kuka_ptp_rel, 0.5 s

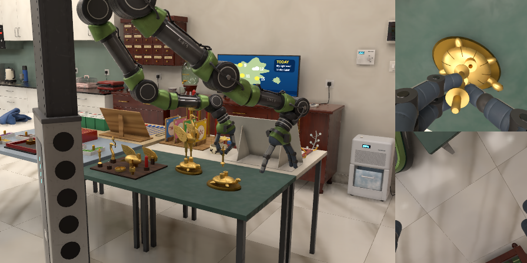R joints 4 46 30 -3 -116 -4, 630 -259 938, 0 0 -100, 100 0 0, 126, tips 0 -75 146, 12 74 147, -12 74 147. L joints -1 25 59 25 -56 134, 659 175 892, -5 5 -100, 79 -61 -7, 2, tips 0 11 145, 12 -7 146, -12 -8 147. Torso joints 775. Base. Camera -312 -1371 1377, 46 86 -21, 88 -47 1

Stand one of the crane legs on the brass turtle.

R: PTP_REL {A1 0.02, A2 0.04, A3 -0.10, A4 0.00, A5 0.06, A6 -0.02}
L: PTP_REL {A1 -0.50, A2 1.46, A3 -3.86, A4 0.54, A5 2.38, A6 -0.77}
L: GRIP(0.0)
